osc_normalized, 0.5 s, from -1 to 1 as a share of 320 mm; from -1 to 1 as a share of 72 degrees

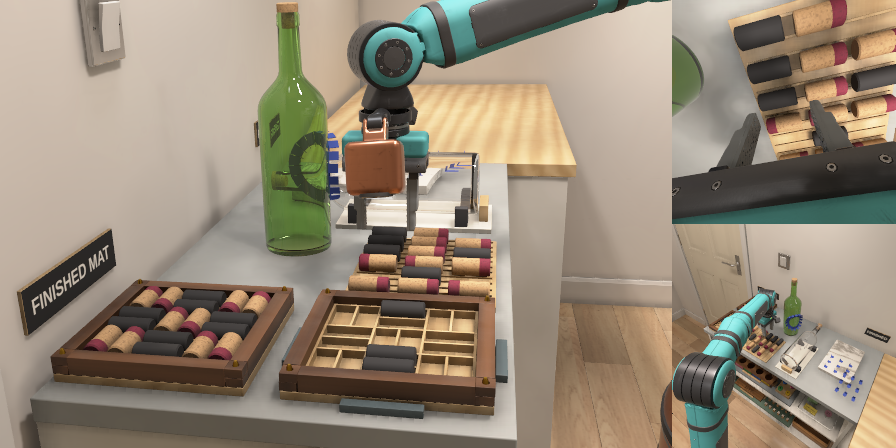R 682 441 70, 0 1 -100, -98 -21 0, 57. Camera 338 1398 405, 38 -87 -32, -92 -39 -3

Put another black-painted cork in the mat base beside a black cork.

[0.030, -0.070, -0.036, 0.000, 0.000, 0.000, -0.04]
